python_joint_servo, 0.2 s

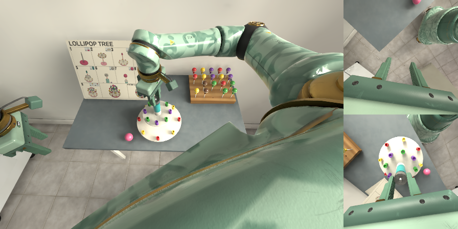R joints 73 41 -79 115 -144 116 2, 401 -158 218, 0 -1 -100, -52 85 -1, 31. L joints 102 47 -111 111 115 -87 -1, 433 219 233, 0 0 -100, -100 -2 0, 48. Torso joints 400. Base. Head -33 60. Camera 103 -37 640, 42 -28 -86, -55 -83 0
right.servo_j([1.283, 0.707, -1.380, 2.012, -2.517, 2.026, 0.042])
right.gripper.move(0.031)
left.servo_j([1.788, 0.823, -1.942, 1.932, 2.016, -1.527, -0.012])
left.gripper.move(0.048)
torso.move(0.400)
base.move(0.000, 0.000, 0.000)
head.move(-0.583, 1.040)

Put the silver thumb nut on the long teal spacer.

right.servo_j([1.210, 0.696, -1.299, 2.017, -2.594, 2.106, 0.475])
right.gripper.move(0.021)
left.servo_j([1.789, 0.825, -1.943, 1.935, 2.015, -1.527, -0.011])
head.move(-0.580, 1.041)
